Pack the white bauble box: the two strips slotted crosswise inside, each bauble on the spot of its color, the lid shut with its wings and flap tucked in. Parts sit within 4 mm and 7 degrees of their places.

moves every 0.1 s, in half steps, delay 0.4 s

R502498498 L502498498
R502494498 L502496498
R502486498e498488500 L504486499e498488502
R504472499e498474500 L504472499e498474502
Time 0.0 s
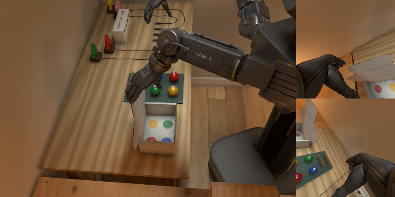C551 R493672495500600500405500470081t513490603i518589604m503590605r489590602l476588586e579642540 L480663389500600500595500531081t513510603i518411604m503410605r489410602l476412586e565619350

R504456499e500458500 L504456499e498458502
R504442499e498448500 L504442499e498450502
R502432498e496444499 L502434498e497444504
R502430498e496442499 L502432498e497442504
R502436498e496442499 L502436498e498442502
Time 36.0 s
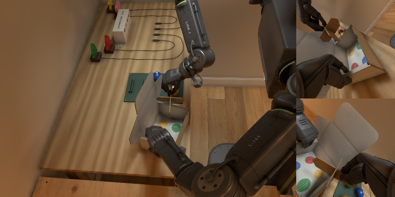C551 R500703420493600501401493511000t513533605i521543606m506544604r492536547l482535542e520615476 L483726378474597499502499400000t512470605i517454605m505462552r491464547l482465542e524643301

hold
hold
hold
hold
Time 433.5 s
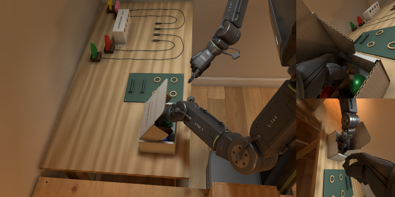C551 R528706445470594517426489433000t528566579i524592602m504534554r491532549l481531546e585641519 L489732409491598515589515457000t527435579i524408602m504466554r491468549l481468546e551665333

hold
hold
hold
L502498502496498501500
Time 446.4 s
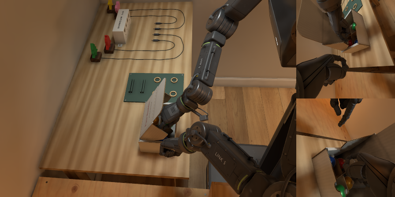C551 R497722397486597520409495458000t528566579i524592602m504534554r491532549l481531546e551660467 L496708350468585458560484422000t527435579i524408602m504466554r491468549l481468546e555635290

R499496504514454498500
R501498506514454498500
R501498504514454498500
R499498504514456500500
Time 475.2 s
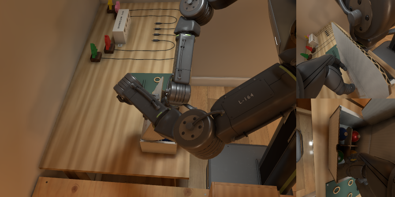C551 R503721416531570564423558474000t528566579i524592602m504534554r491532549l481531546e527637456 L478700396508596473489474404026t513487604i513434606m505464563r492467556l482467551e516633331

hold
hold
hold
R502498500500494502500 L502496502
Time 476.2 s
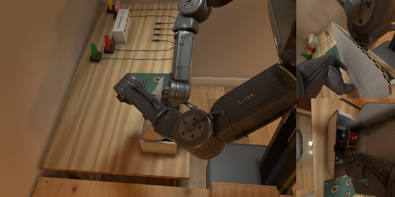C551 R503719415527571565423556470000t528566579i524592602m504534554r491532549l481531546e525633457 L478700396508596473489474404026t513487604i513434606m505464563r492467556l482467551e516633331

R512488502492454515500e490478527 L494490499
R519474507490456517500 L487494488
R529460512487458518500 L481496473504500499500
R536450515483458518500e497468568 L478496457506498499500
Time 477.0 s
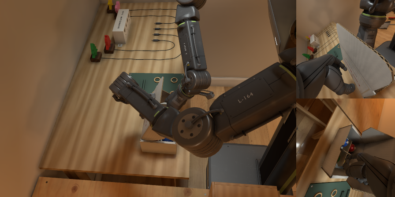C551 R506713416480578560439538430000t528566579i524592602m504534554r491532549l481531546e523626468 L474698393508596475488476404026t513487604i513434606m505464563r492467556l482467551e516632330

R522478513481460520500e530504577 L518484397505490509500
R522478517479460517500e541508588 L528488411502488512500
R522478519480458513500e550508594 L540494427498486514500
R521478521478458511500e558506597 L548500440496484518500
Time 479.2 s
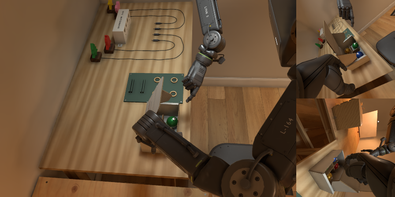C551 R515700421439579507490500401000t528566579i524592602m504534554r491532549l481531546e540625505 L484695360494597477509478403026t513487604i513434606m505464563r492467556l482467551e536626296

Lt544459482i505457485m498455542r497480539l497493525
Lt532445468i507458479m498418525r494437541l489464537
Lt502443461i507475484m500417497r494412512l482437521
Lt488461472i505489491l484441501
Lt490484489i503495495m501489492r500474488l495466489
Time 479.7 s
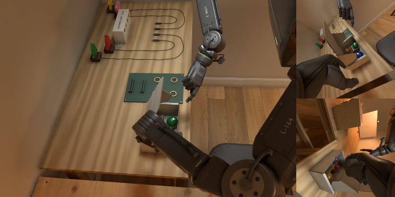C551 R515700421439579507490500401000t528566579i524592602m504534554r491532549l481531546e540625505 L484695360494597477509478403027t553461596i516401598m504442600r491462583l483466565e536626296

Lt495498501i502499500m500506504r500497497l500486490
Lt496507509i502505505m500546518r501519512l502501501
Lt490512513i502517513m500581495r504562508l506534511
Lt482516512i502518513m501579462r506582476l513564495
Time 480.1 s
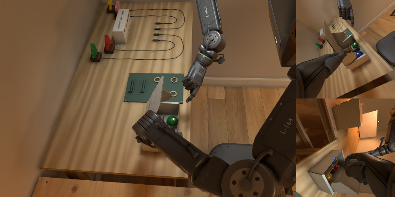C551 R515700421439579507490500401000t528566579i524592602m504534554r491532549l481531546e540625505 L484695359494597477509478403023t550415563i521384586m504375589r486382586l465405579e536626296

Lt481513508i502514508m503546449r505563451l514560468
Lt488508502i501509504m502512466r502525453l514532461
Lt494503500i500507503m499501490l507506475
Lt499502500m500500495l500500492
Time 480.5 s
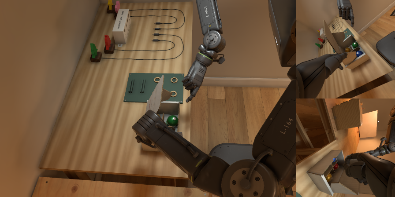C551 R515700422439579506490500401000t528566579i524592602m504534554r491532549l481531546e540625505 L484695360494597477509478403000t536428578i524399598m505463578r490459585l469453583e536626296

Ll500500497
Rt499494507i498500501 Lr500500499
Rt497477520i494499502m500500503r500500501l501501500
Rt492448527i492497502m501501506r500500502l501501501 Ll500500498
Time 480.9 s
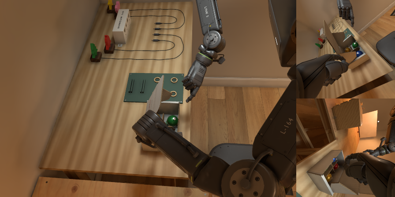C551 R515700421439579507490500401000t528566579i524592602m504534554r491532549l481531546e540625505 L484695360494597477509478403000t528433579i525407601m505467555r491468550l482469549e536626296

Rt488439519i491496501r500501504l501500501
Rt488449507i494497501m501501504l500501503
Rt491466497m500502504l500500502
Rr500500502
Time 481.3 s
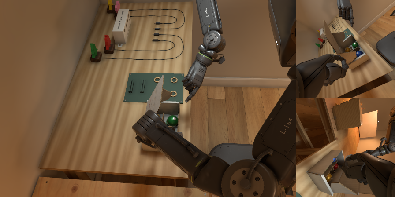C551 R515700421439579507490500401015t524535604i518591603m505534558r491532550l482532546e540625505 L484695360494597477509478403000t528434579i524407602m505466553r491468549l481469547e536626296

Rl501500501
Rt499503500i499497501r500501502l501501502 L506500499
Rt500511501i499492502 L521502495499504504500
Rt500513501i500489502 L540504489499508510500
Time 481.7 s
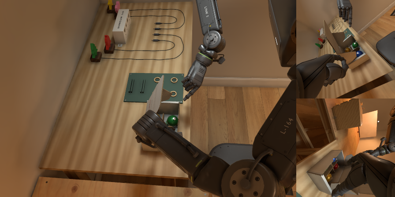C551 R515700421439579507490500401059t513492604i513589604m505536562r491533554l482532548e540625505 L484695360494597477509478403000t528434579i524407602m505466553r491468549l481469546e536626296

R504498501t500512500i500489501 L567508483498516518500e542480461
Rt500510500i500490500 L587514484497522526500
Rt500511499i500491499 L589524512498528528500
Rt500513500i500491500 L576532549498528530500
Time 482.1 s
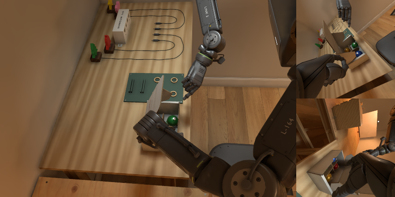C551 R515701422439579506490500401044t513502605i513580606m505537563r491534555l482533550e540625505 L487696358490597477508478403000t528434579i524407602m505466553r491468549l481469546e538625295

Ri500490500 L553536586498528526500
Rt500499500i500498500 L534540608499524524500
Rt501505499i501492499m500500499r500500499l500500499 L513542613499520520500
Rt500502500i500495500m500500499r501500500l500500499 L500544607500514516500
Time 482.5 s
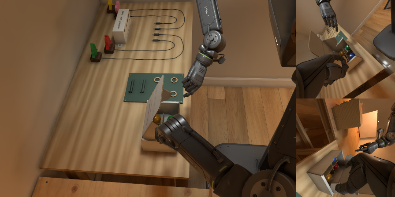C551 R515700421439579507490500401027t513513604i513569605m505537563r491534555l482533550e540625505 L498699359475594478499477403000t528434579i524408602m505466553r491468549l481469546e544624290

Rt500505499i500493499r500500499 L487544599498510512500
Rt500499500i500499500m500500501r500500501l500500501 L480544590499508510500
Rt500503499i500496499m500500501l500500501 L475544581499506508500
Rt500499500i500501500 L476544571501506506500
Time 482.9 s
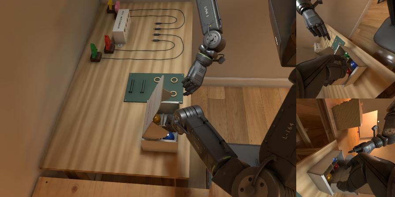C551 R515700422439579507490500401017t513519604i513561605m505537562r492534555l482533550e540625505 L501706376461590481490475404000t528434579i524408602m505466553r491468549l481469546e541635298

L478544560
L481544548
R502498500t500499501 L483540536
L488536529
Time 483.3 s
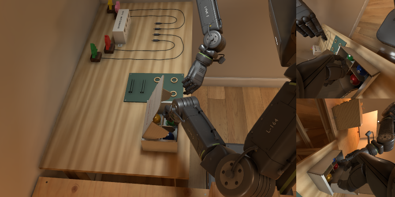C551 R515700422439579507490500401014t513521604i513558605m505536562r492534556l482533550e540625505 L497713390457588482488474404000t528434579i524408602m505466553r491468549l481469546e536643310

L492524517
L497512510
hold
hold
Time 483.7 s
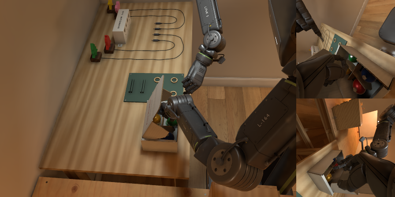C551 R515700422439579506490500401016t513519604i513560605m505536563r492534556l482533550e540625505 L494720396456588483487475404000t528434579i524408602m505466553r491468549l481469546e534648318

hold
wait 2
R502500498 L502500498
hold
hold
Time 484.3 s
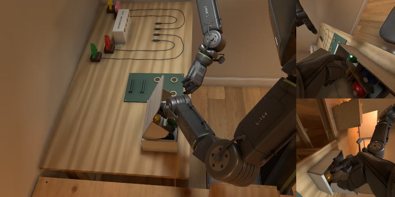C551 R515700422439579506490500401016t513519605i513560605m505536563r492534556l482533550e540625505 L493722398456588483487475404000t528434579i524408602m505466553r491468549l481469546e534649320

L507506505496504501500
L513510510492508501500
L515514512492510501500
L513514510494508501500
L509512505
L506510503498502500500
L499506504
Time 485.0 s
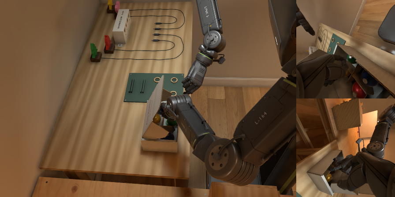C551 R515700421439579506490500401016t513519605i513560605m505536563r492534556l482533550e540625505 L494723399455587482484472405000t528434579i524408602m505466553r491468549l481469546e533649322

L493504507
L490504511
L488504513
L490502511i501501501
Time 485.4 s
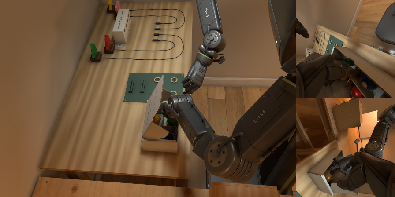C551 R515700422439579506490500401016t513519605i513560605m505536563r492534556l482533550e540625505 L495725400454587481482470406000t528434579i524407602m505466553r491468549l481469546e533650323

L493500507
L495496505i501502501
L498490502i501501500
L499482494504494501500
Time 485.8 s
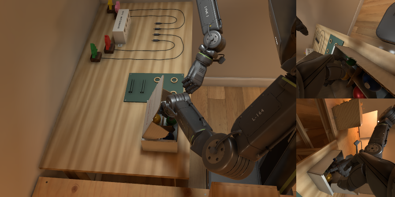C551 R515700422439579506490500401016t513519605i513560605m505536563r492534556l482533550e540625505 L493726402455587481482470406000t528434579i524407602m505466553r491468549l481469546e532650325

L500476486508488501500
L502482484508488501500i499499500
hold
L503496494
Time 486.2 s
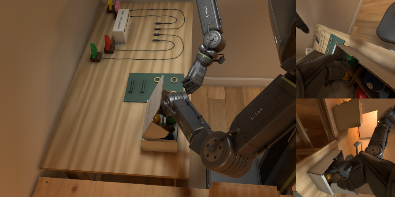C551 R515700422439579506490500401016t513519605i513560605m505536563r492534556l482533550e540625505 L492725402455587481482471406000t528434579i525408602m505466553r491468549l481469546e532650326

hold
hold
hold
L508498497502500500500
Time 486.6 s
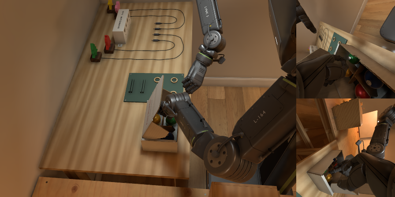C551 R515700422439579506490500401016t513519605i513560605m505536563r492534556l482533550e540625505 L492722400455588482487474404000t528434579i524407602m505466553r491468549l481469546e533650323

L515500494
L519502493
L521504493
hold
hold
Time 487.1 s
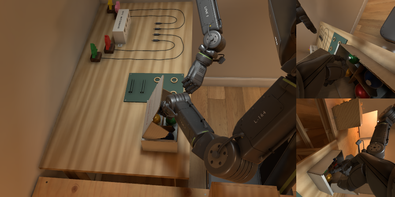C551 R515700422439579506490500401016t513519605i513560605m505536563r492534556l482533550e540625505 L493723400455588483487474404000t528434579i524407602m505466553r491468549l481469546e534650322

hold
hold
L502502498
L502506498
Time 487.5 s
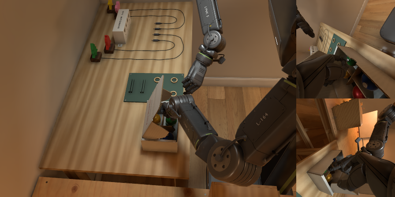C551 R515700422439579506490500401016t513519605i513560605m505536563r492534556l482533550e540625505 L495723399455588483487475404000t528434579i524407602m505466553r491468549l481469546e535650321

hold
L502504500
L500502502
L496500503i501501500
L496500503500500500500
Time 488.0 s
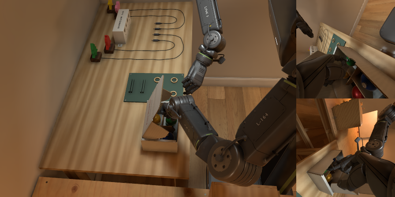C551 R515700422439579506490500401016t513519605i513560605m505536563r492534556l482533550e540625505 L495724399455588483487475404000t528434579i523407602m505466553r491468549l481469546e535651321

hold
L500494500
L500490500i502501500
L494488501
